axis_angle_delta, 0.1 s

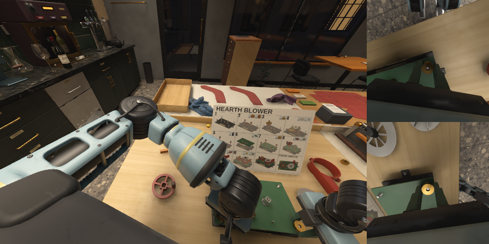R 385 -281 69, 0 -1 -100, -95 -30 0, 28. L 321 -48 66, -1 0 -100, 28 96 0, 27. Base. Camera 183 30 561, 71 27 -65, 36 -93 0

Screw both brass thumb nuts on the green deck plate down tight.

right rotation: -0.27 0.39 -0.88 0.2; gripper: 1.7
left position: 0.2 0.1 0.1; rotation: 0.01 -0.02 -1.00 28.5; gripper: 1.7
base: 0.0 0.0 0.0
